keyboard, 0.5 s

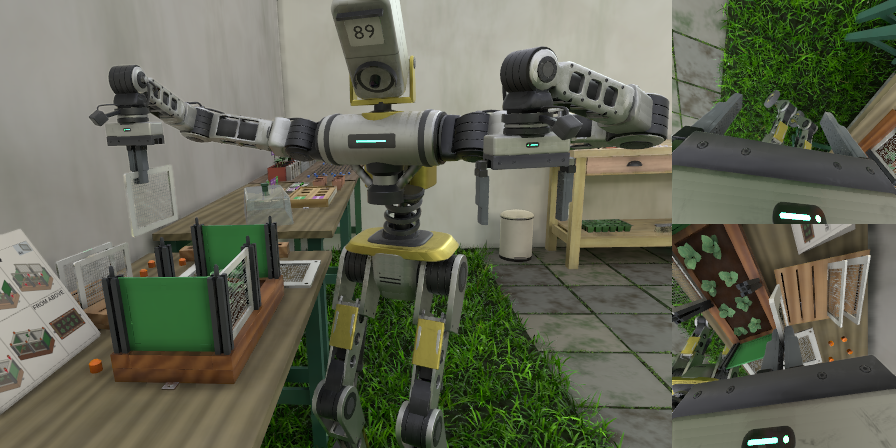R -441 122 1036, -1 100 -1, -97 -1 24, 4. L 277 165 698, 0 100 0, -100 0 -2, 110. Base. Camera 457, -1 23 97, 100 5 0

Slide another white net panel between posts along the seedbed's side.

R> d107 r41 s15 q3 x4
